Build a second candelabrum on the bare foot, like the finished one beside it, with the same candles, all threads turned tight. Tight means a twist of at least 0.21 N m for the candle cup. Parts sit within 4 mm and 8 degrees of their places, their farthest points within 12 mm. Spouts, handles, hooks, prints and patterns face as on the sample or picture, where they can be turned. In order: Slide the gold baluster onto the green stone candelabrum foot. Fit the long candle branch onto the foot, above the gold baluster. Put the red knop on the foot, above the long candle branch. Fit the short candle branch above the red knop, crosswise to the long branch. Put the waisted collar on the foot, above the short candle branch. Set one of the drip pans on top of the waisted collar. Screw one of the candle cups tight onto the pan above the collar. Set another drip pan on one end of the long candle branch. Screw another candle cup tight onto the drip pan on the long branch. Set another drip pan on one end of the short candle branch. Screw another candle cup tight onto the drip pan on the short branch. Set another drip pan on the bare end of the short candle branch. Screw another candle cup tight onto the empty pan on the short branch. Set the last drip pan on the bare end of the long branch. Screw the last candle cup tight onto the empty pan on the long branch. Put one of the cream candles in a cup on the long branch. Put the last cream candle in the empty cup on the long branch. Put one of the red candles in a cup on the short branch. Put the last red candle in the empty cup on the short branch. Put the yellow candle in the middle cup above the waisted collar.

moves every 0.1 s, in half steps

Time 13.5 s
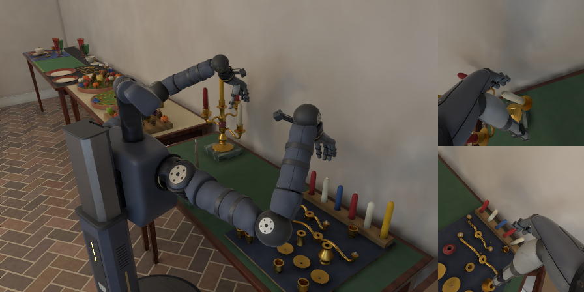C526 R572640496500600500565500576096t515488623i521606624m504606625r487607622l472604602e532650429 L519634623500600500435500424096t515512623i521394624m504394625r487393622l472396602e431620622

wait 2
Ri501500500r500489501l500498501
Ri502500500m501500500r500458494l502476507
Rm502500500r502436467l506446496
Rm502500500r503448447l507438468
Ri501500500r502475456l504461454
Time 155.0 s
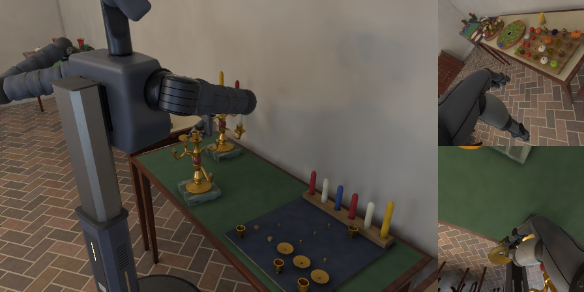C526 R464670611416547471544588515000t515540624i524550625m507552625r490542556l478542551e519606547 L340615641500600500519500402096t515512623i521394624m504394625r487393622l472396602e305592551

R502502499496500495500
R500504497491500492500
R499506498488500492500
R497506500486498493500
R498506501489498493500
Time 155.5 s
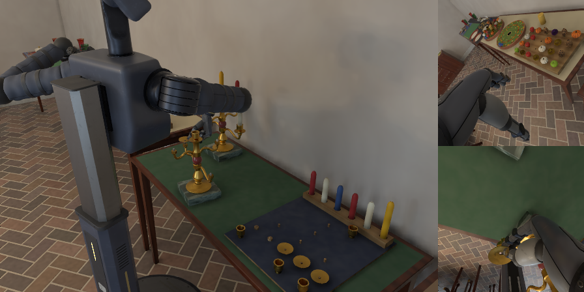C526 R464672611420549466549587507000t516540624i524550625m507552625r490543556l478542551e515605550 L340615641500600500519500402096t515512623i521394624m504394625r487393622l472396602e305592551

R499504498493500495500e485508507
R500506497
R502508499
R500508500
R500508500
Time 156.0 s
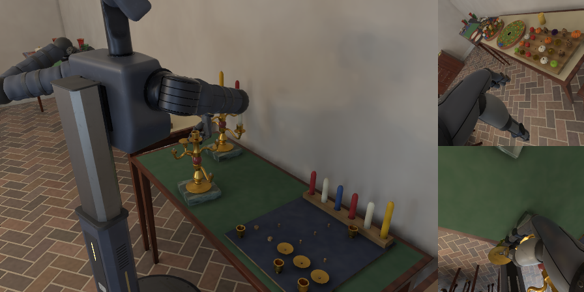C526 R464674611420549465551586505000t516540624i524550625m507552625r490543556l478542551e513607551 L340615641500600500519500402096t515512623i521394624m504394625r487393622l472396602e305592551

R500508500
R500508500
hold
hold
hold
R503500500t501507498i499497499m500497499
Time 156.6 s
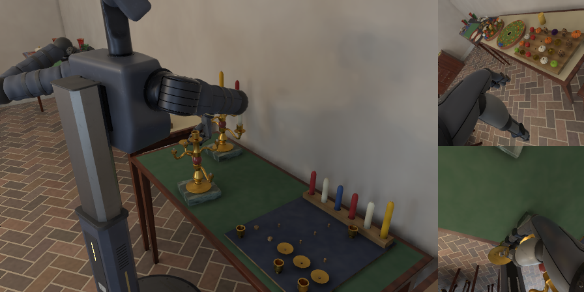C526 R464675611420549465551586506000t516540624i524550626m507552625r490543556l478542551e512608551 L340615641500600500519500402096t515512623i521394624m504394625r487393622l472396602e305592551

R503502500t501500500i500499500m500499500
Rt500498500i500501500m500502500
Rt500497500i500504501m500503500
Rt500497500i500505500m500504500
Rt500493500i501512500m500508500r500499502l500499501
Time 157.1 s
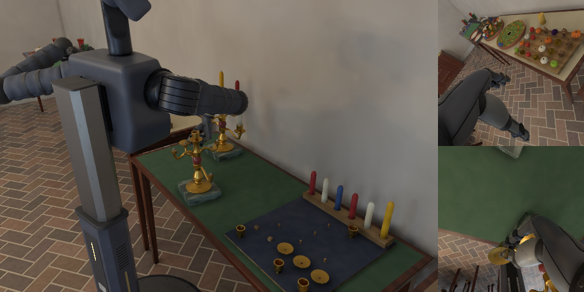C526 R464675611420549465551586506003t515535625i524552626m507555625r490543556l478542551e512608551 L340615641500600500519500402096t515512623i521394624m504394625r487393622l472396602e305592551

Ri500513500m500508500r500500504l501497503
Rt500497500i500508499r500498506l501498505
Ri500504499r500499503
R503498500t500499500i500503500m500503500r500497504l500500502
R510496502t500490500i500511500m499510500r500498503l500500502
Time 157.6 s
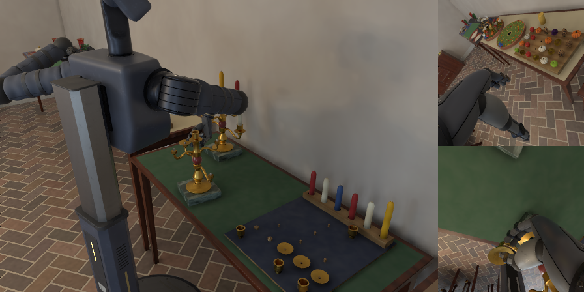C526 R464675611420549465551586506018t515531625i524563626m507564625r490540562l479539556e512608551 L340615641500600500519500402096t515512623i521394624m504394625r487393622l472396602e305592551

R519492507t500482500i500518500m499518500r500499503
R535486510r500500502
R549478514500498500500m500509500l500500502
R568468515500496500500r500500502
R582456509502490499500
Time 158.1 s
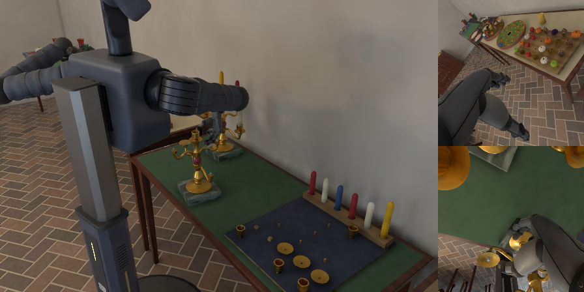C526 R477669614421549463551586507052t515513625i524580625m506580625r490540566l478539559e513604552 L340615641500600500519500402096t515512623i521394624m504394625r487393622l472396602e305592551

R590444492506480498500l501500501
R590438473507470496500
R576436451510458497500e564454464
R556438434513450497500e574452445
R538444421513448497500
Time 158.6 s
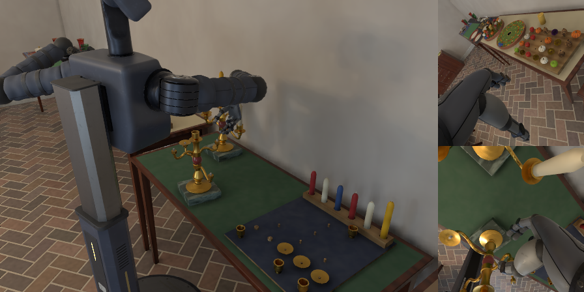C526 R498653602439556444546582533053t515513625i524580625m506580625r490540566l479539559e527593544 L340615641500600500519500402096t515512623i521394624m504394625r487393622l472396602e305592551

R525450415514448498500
R517456415514446498500
R514458412516442500500
R513462413516440500500
R514468415518440500500e541472425
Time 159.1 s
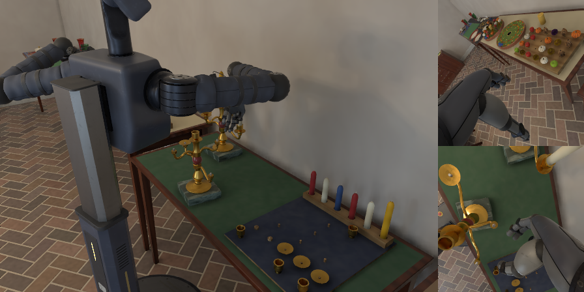C526 R505642579475567430522574563053t515513625i524580625m506580625r490540566l479539559e543586525 L340615641500600500519500402096t515512623i521394624m504394625r487393622l472396602e305592551

R514474420518440500500
R515482425520440502500
R515494432520440504500
R515506435520442504500
R512518437519442507500
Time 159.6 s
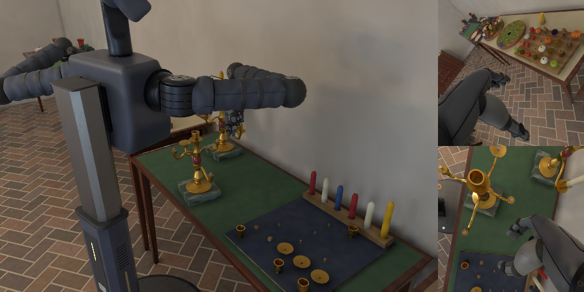C526 R510641560510580441479560577053t515513625i524580625m506580625r490540566l479539559e552584504 L340615641500600500519500402096t515512623i521394624m504394625r487393622l472396602e305592551

R511528438518440509500
R509540437515440511500
R505548435513440512500
R503556432512438514500e495514420
R502562428509438513500
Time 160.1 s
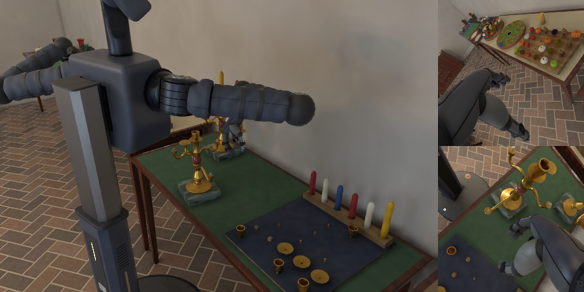C526 R513654543528589463433546559053t515513625i524580625m506580625r490540566l479539559e553589481 L340615641500600500519500402096t515512623i521394624m504394625r487393622l472396602e305592551

R500568426509440513500
R500574423507438515500
R502578422507438515500
R502582419509438516500
R504586415509440516500
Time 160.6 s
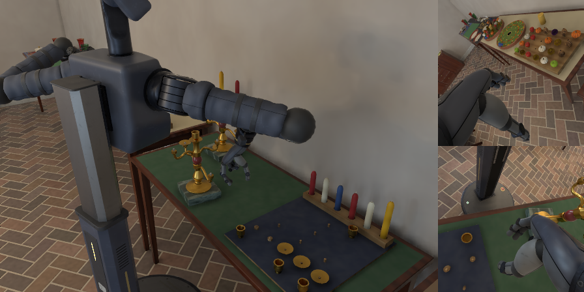C526 R514675523529595487406531514053t515513625i524580625m506580625r490540566l479539559e549593462 L340615641500600500519500402096t515512623i521394624m504394625r487393622l472396602e305592551

R504588415509442516500
R504588418507444515500
R505584425507450515500
R505572441505460512500
R504558455503470510500
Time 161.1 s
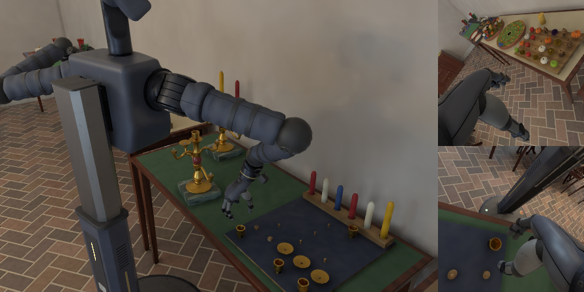C526 R515697504519598504406519473053t515513625i524580625m506580625r490540566l479539559e545596453 L340615641500600500519500402096t515512623i521394624m504394625r487393622l472396602e305592551

R502542475502482506500e502508509
R501526489501492502500
R500512497500496500500
hold
hold
hold
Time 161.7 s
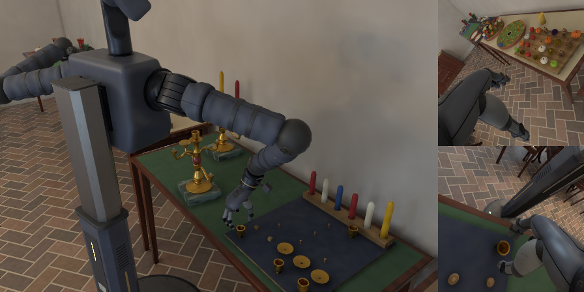C526 R515702501516598506407517467053t515513625i524580625m506580625r490540566l479539559e545597455 L340615641500600500519500402096t515512623i521394624m504394625r487393622l472396602e305592551

R500508500t500505500i500495500m500495500
R500518500
R500526500t500505500i500495500m500495500
R500528500t500505500i500495500m500495500
R500528500i500495500m500495500
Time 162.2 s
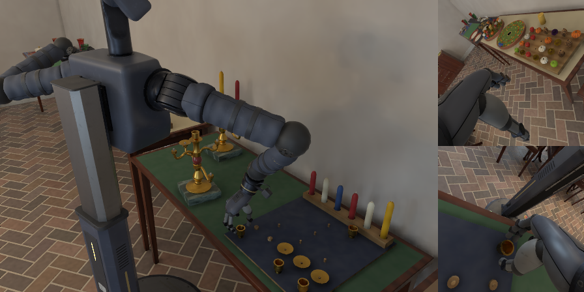C526 R515708501517598505407517467039t516519625i524574625m506574625r490540566l479539559e545600457 L340615641500600500519500402096t515512623i521394624m504394625r487393622l472396602e305592551

R500524500t499504500i500495500m500495500
R498516501t499505500i500495500m500495500
R500508500t500505500i500495500m500495500
R500504500t500505500i500495500m500495500
Rt500506500i500494500m500495500
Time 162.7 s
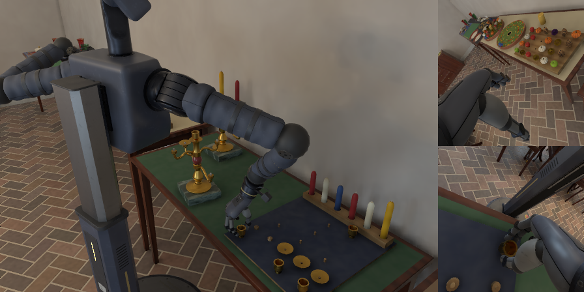C526 R515711501517598506407517467027t515524625i524566626m506566626r490540566l479539559e545602459 L340615641500600500519500402096t515512623i521394624m504394625r487393622l472396602e305592551

Rt500503500i499499500m500499500
Rt501509498i499498499m500498499r500501498
Rt501514496i499496498m500496498r500500497l500500497
Rt501516495i499493498m500494497
R500498500m500493497r500500497
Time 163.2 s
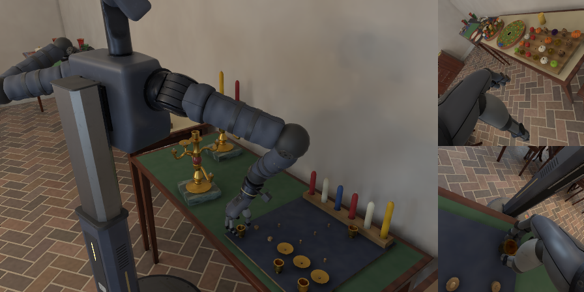C526 R515711501517598506407517467024t515527624i524567625m506566625r490540564l479539557e545602459 L340615641500600500519500402096t515512623i521394624m504394625r487393622l472396602e305592551

R500490500i499491498m500492497r500500497l501501498
R498480501r500500497l501501498
R496462511r500500497l501501498
R495446525500498500500t501514497r500500497l500500498
R489432546499496498500
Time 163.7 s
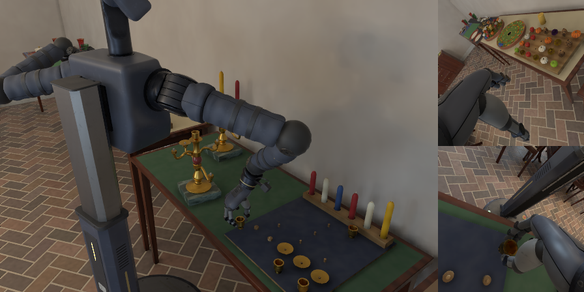C526 R514701505517598506407518466024t515527624i524566625m506566625r491540559l479540554e546599457 L340615641500600500519500402096t515512623i521394624m504394625r487393622l472396602e305592551

R485422563499494498500r500501497l500500498
R483414575499492498500
R482412581499492498500e521486556
R480412585499492498500t502515496r499501499l500501499
R480414585499492498500
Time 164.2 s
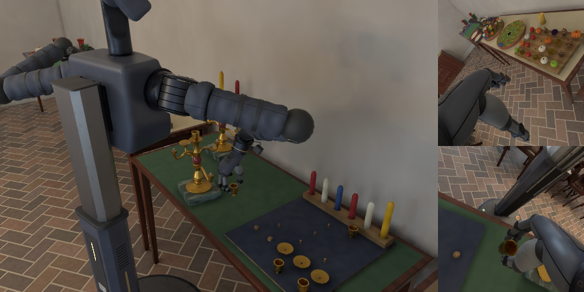C526 R509678526518598506411519460024t515527624i524566625m506566625r490541557l479541552e550596469 L340615641500600500519500402096t515512623i521394624m504394625r487393622l472396602e305592551

R480418588497492500500
R480422591498492501500r500502499l500501499
R479426596500490503500
R479430599498490504500
R479436602500490506500e494478605
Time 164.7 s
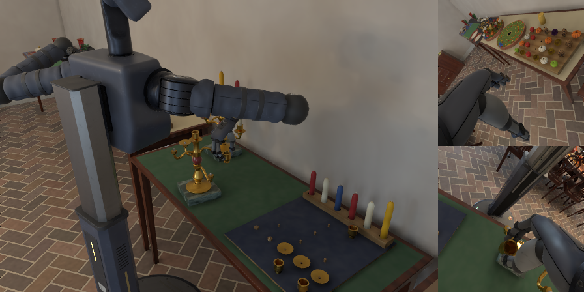C526 R503658551515599506414516452024t515527624i524566625m506566625r490543556l478542551e552593494 L340615641500600500519500402096t515512623i521394624m504394625r487393622l472396602e305592551

R478440603501488504500e486478607
R476444604503486503500e477482606
R474448606503482500500e469484605
R467456607504480499500e459480609
R455468604506478498500e447480611
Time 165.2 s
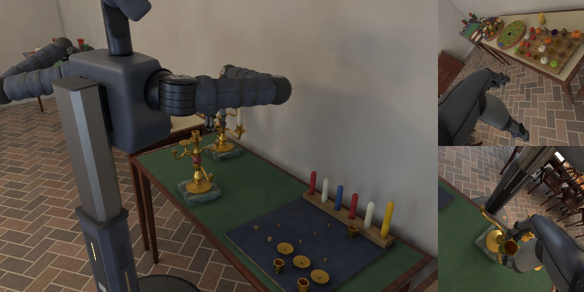C526 R494644580512599510422516439024t515527624i524566625m506566625r490543556l478542551e544588523 L340615641500600500519500402096t515512623i521394624m504394625r487393622l472396602e305592551

R438490597505478496500
R423512589505480496500
R414532575503484497500
R411546565502488499500e417522578
R413556555500492500500e417526566
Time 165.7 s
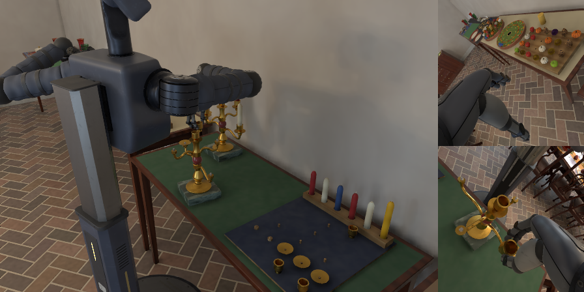C526 R472651602513598513433518428024t515527624i524566625m506566625r490543556l478542551e524590548 L340615641500600500519500402096t515512623i521394624m504394625r487393622l472396602e305592551

R418558546500494500500e418530554
R432554534501494502500e429536540
R448546526501496502500e441544524
R470534515e461536512
R487522506
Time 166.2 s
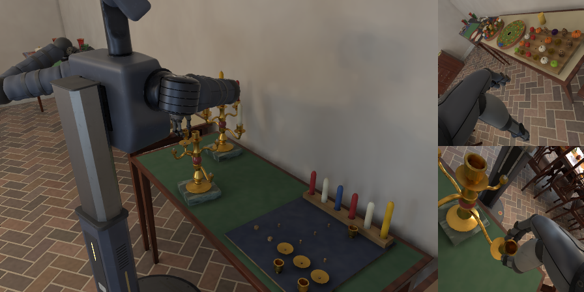C526 R458663609512598513436517426024t515527624i524566625m506566625r490543556l478542551e506600558 L340615642500600500519500402096t515512623i521394624m504394625r487393622l472396602e305592551

R496510501
R499504498
hold
hold
R500508500495500504500
R500516500492500506500
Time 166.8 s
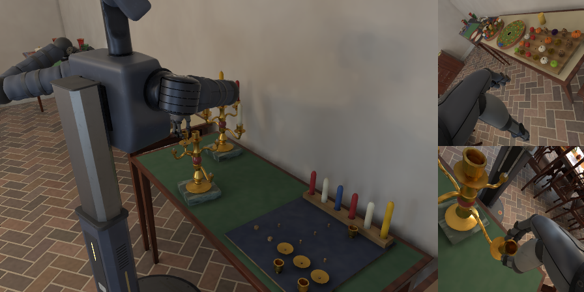C526 R457664609510599512435516425024t515527624i524566625m506566625r490543556l478542551e504601558 L340615641500600500519500402096t515512623i521394624m504394625r487393622l472396602e305592551

R500516500
R500510500497498500500
R499508498
R499508498500500500500
hold
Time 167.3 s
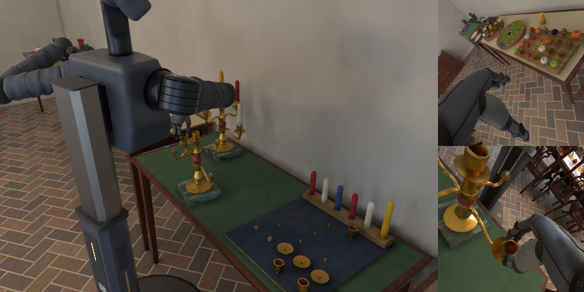C526 R457668609509599509436513424024t515526624i524565625m506566625r490543556l478542551e502603558 L340615641500600500519500402096t515512623i521394624m504394625r487393622l472396602e305592551

hold
R500502500500520500500
R500502500500544500500
R501502502500576500500e551512470
R500502503500604500500
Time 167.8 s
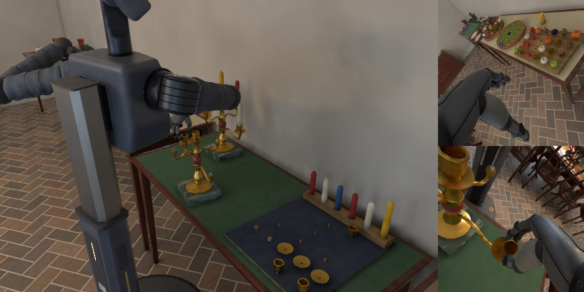C526 R457668609512599506416513448024t515526624i524565625m506566625r490543556l478542551e508605555 L340615641500600500519500402096t515512623i521394624m504394625r487393622l472396602e305592551

R501502504500614500500
R503502503501614502500e567508449
R503502503501608502500
R503502503501600502500t503515497
R504502502500596500500e526526462
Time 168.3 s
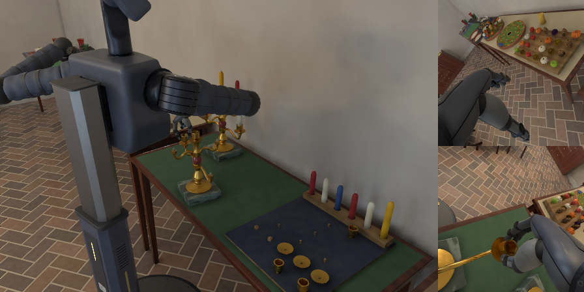C526 R457668609512599494411513543024t515526624i524565625m506566625r490543556l478542551e523606543 L340615641500600500519500402096t515512623i521394624m504394625r487393622l472396602e305592551

R504502502500596500500
R504502502500598500500e502536477
R504502502500600500500
R504502499500606500500
R504502499502612499500
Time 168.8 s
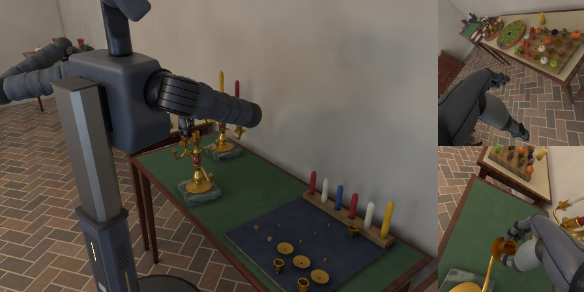C526 R458668609501599487480513597024t516527625i525566625m506566625r490543556l478542551e523616538 L340615641500600500519500402096t515512623i521394624m504394625r487393622l472396602e305592551

R504502499500616497500
R504502499499618498500e434536527
R503502497499618498500e436508542
R503502497500606497500e447488545
R503502497500586497500e456484540
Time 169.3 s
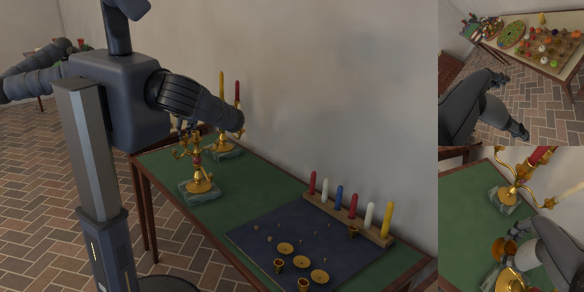C526 R458668609489599492575513565024t516526625i525565625m506565625r490543556l478542551e508622546 L340615641500600500519500402096t515512623i521394624m504394625r487393622l472396602e305592551

R503502497499554498500
R503502497499522498500
hold
hold
Rt501510498i499495499m500496499
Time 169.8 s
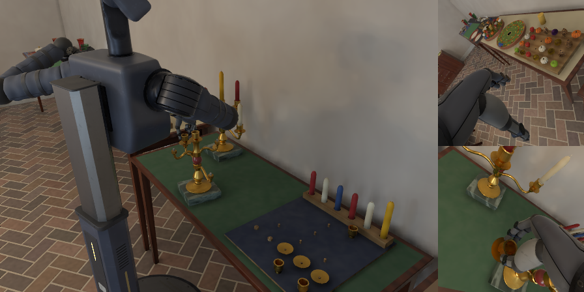C526 R458668609489599495588512545024t516526625i525565625m506565625r490543556l478542551e503621549 L340615641500600500519500402096t515512623i521394624m504394625r487393622l472396602e305592551

R503502500498496501500t500502500i500499500m500499500
R503502500498486501500t500499500i500501500m500501500
R503502500500472500500t500498500i500502500m500503500
R500502503497438503500t500497500i500504500m500504500e545474488
R498500504492402506500t499497500i500504500m500505500
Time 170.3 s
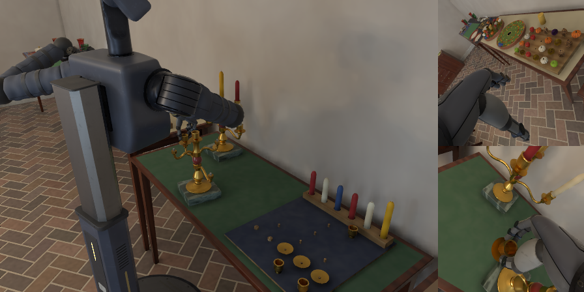C526 R458668609490599489568515572031t516523625i525569626m506569625r490543556l478542551e508619547 L340615642500600500519500402096t515512623i521394624m504394625r487393622l472396602e305592551

R497498503491384508500m500503500
R497496503490380506500r500498502l500499502e557458483
R496496501490382503500t499501499i499501500r500499504l500499503
R494496502490386501500i499500500r500497505l501498506
R493498501493390501500r500499506
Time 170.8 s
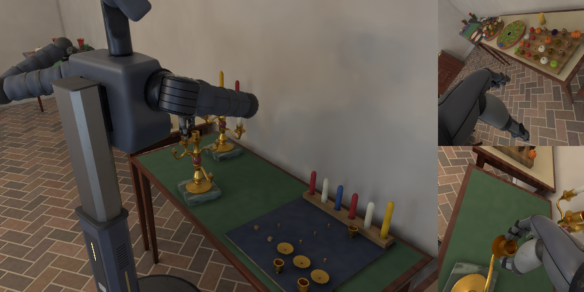C526 R458668609509597475470526592034t515522624i524571626m506571625r490541560l479540555e521608545 L340615641500600500519500402096t515512623i521394624m504394625r487393622l472396602e305592551

R494498500498394501500e506466510
R497498497501396502500r500500503l500500502
R500498497500396500500r500500502l500500502
R499500496500396500500r500500502
R497500497500392500500
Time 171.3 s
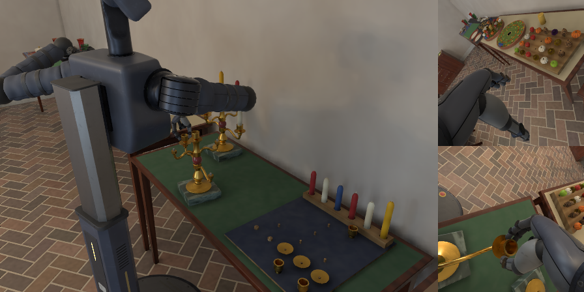C526 R458668609526596493407527527034t515522624i524571626m506571625r490540565l479540559e519603548 L340615641500600500519500402096t515512623i521394624m504394625r487393622l472396602e305592551

R499500496500388500500l500499501
R500500494500384500500e458494531
R502500496501382502500
R502500496500380500500
R502500496500380500500
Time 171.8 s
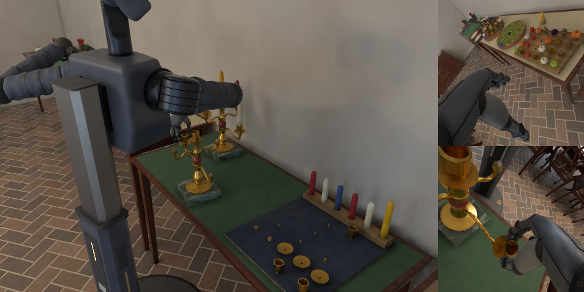C526 R457668609518597519433526430034t515522624i524571626m506571625r490540565l478539559e508602556 L340615641500600500519500402096t515512623i521394624m504394625r487393622l472396602e305592551

R504500499500382500500e454500523
R507500499500384500500
R504500499500390500500
R504498499502408499500
R502498499500448500500r500500501
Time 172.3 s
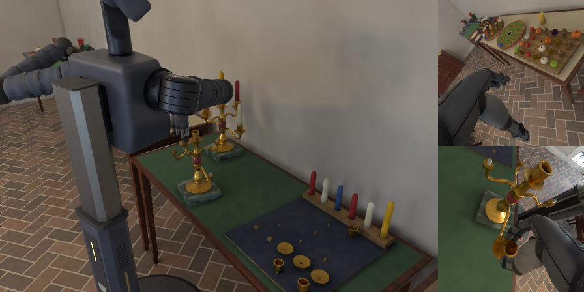C526 R458667609495597526518526405034t515522624i524571626m506571625r490540565l478539559e499600560 L340615641500600500519500402096t515512623i521394624m504394625r487393622l472396602e305592551

hold
hold
R500502500502504499500t500501500i500497500m500498500
R500502500502506499500t500505500i500494500m500495500
R500500500500512500500i500494500m500495500
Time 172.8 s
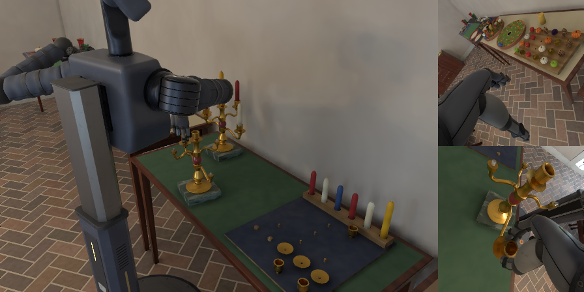C526 R458668609495597526518526405029t515524624i524568626m506569626r490540566l478539559e499600560 L340615641500600500519500402096t515512623i521394624m504394625r487393622l472396602e305592551

R500498500498526501500m500495500
R497500500500562500500t500504499i499497499m500498499r500500499
R496500501500598500500t501510498i499495498m500495498r500500497l501501498
R495500504500616500500t502514496i499493497m499493496e527522479
R495500504500618500500m499493497r500500497l501501497
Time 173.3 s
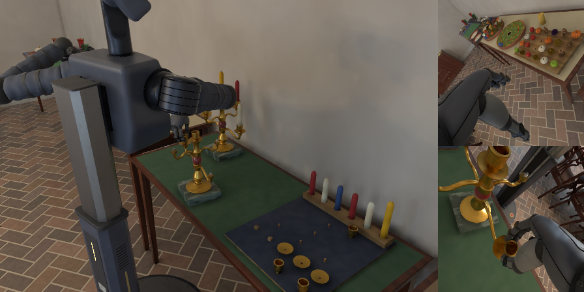C526 R458668609515597521447526419026t515527624i524567625m506568625r490540564l479540558e502605558 L340615641500600500519500402096t515512623i521394624m504394625r487393622l472396602e305592551

R497500503500618500500t502513497i499491498m499491497r500500497e543518471
R498500504500618500500r500500497l500500498
R500498506500618500500r500500497l500500498
R502500506502618499500r500500497l500500498
R502500506502618499500e544510462
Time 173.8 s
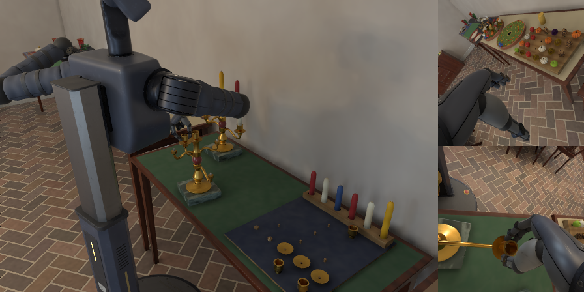C526 R457668609526597497404526510026t515526624i524566626m506568625r490540560l479540554e514610549 L340615641500600500519500402096t515512623i521394624m504394625r487393622l472396602e305592551

R504500505502614499500r500501497l500501498
R505500503500612500500
R505500503500614500500
R507500502500614500500r499501499l500501498
R507500502499614498500
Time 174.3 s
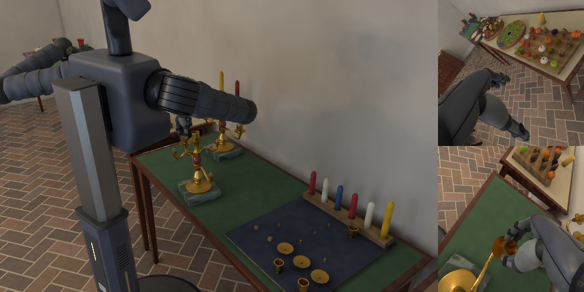C526 R457668609510597476461526588026t516526624i525566626m506568625r490541557l478541552e520613543 L340615641500600500519500402096t515512623i521394624m504394625r487393622l472396602e305592551

R507500499499614498500
R507500499499616498500r500501499
R506500498499618498500e462526511
R505500496499616498500e463506524
R505500496499610498500e469484534
